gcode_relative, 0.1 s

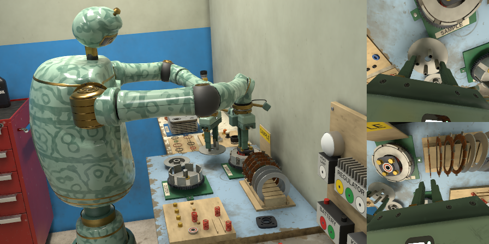R 541 -63 994, -1 0 -100, 13 -99 0, 16. L 470 143 934, 0 1 -100, -60 -80 -1, 58. Base. Camera 186 -1340 1519, 11 94 -31, 99 -14 -7

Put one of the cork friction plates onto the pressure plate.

T1 G91 G1 X12.0 Y-1.3 Z0.4 A0.1 B0.0 C-2.0 S16.2
T2 G91 G1 X-15.7 Y-21.0 Z4.3 A0.2 B-0.2 C-0.6 S50.0
